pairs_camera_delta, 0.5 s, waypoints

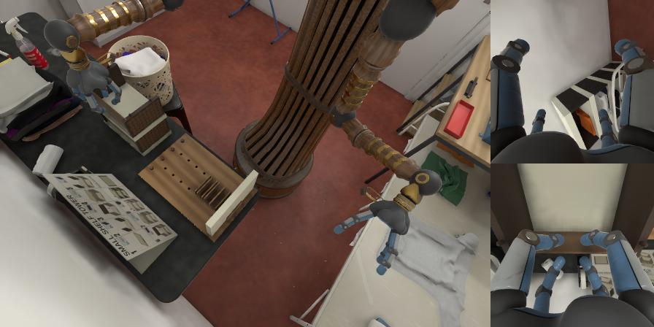R -554 -244 938, -11 42 90, 10 90 -41, 52, tips 0 -36 179, 36 0 179, 0 36 179, -36 0 179. L 389 275 809, -62 76 20, -11 -33 94, 195, tips 0 110 179, 110 0 179, 0 -110 179, -110 0 179. Base. Camera 1803, 10 -43 -90

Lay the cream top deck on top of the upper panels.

R: position x=+75 y=+23 z=-59 rotation rx=-2.4 ry=+9.1 rz=+19.3 grip=+1 thumb thumb_x=+0 thumb_y=-1 thumb_z=+0 index index_x=+1 index_y=+0 index_z=+0 middle middle_x=+0 middle_y=+0 middle_z=+0 ring ring_x=+0 ring_y=+0 ring_z=+0 | L: position x=+0 y=+0 z=+0 middle middle_x=+0 middle_y=+0 middle_z=+0
